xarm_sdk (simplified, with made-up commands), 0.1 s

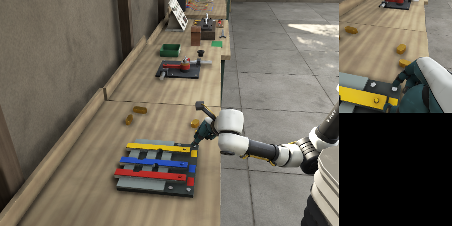R 419 -417 77, 52 -21 -83, -38 -93 0, 20, tips 15 22 124, 16 70 125, 6 43 74, -10 40 66, -21 39 60. Base. Camera 633 486 723, -11 -86 -50, -99 14 -1
arm.set_servo_cartesian([419.3, -417.0, 77.3, -179.9, -33.9, -22.3])
arm.set_gripper_position(175)
arm.move_thumb(15.1, 22.1, 124.5)
arm.move_index(15.5, 70.4, 125.3)
arm.move_middle(6.4, 43.3, 73.5)
arm.move_ring(-10.1, 40.1, 65.8)
arm.move_little(-21.1, 38.9, 59.5)
base.move(0.0, 0.0, 0.0)

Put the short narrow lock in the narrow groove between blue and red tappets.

arm.set_servo_cartesian([372.4, -445.5, 77.0, -180.0, -40.9, -24.8])
arm.set_gripper_position(177)
arm.move_thumb(14.4, 22.5, 124.0)
arm.move_index(15.4, 72.1, 125.3)
arm.move_middle(6.3, 43.3, 73.7)
arm.move_ring(-9.7, 40.3, 66.5)
arm.move_little(-20.7, 38.8, 59.7)
base.move(-0.1, -0.2, 0.0)
